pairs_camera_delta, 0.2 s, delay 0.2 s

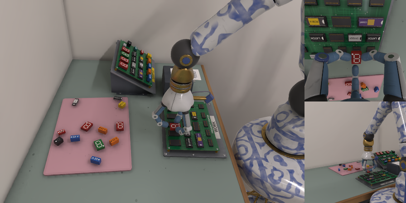R 68 79 776, -6 79 61, -48 51 -72, 29, tips 0 -19 132, 19 13 132, -22 13 132. Base. Camera 594, 6 -77 -63

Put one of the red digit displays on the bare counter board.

position x=-2 y=+13 z=+8 grip=-15 thumb thumb_x=+0 thumb_y=+3 thumb_z=-1 index index_x=-3 index_y=-4 index_z=-2 middle middle_x=+0 middle_y=+0 middle_z=+0 | base forward=+0 left=+0 turn_left=+0.0
